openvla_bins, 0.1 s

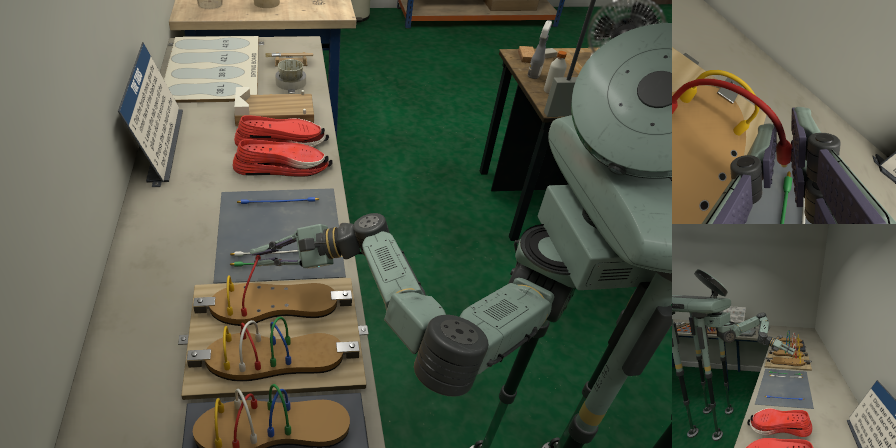R -157 70 1272, -95 19 26, -16 -98 12, 11. Base. Camera 1027, 3 -75 -66

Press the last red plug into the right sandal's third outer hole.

128 131 130 96 138 136 0 128 128 128
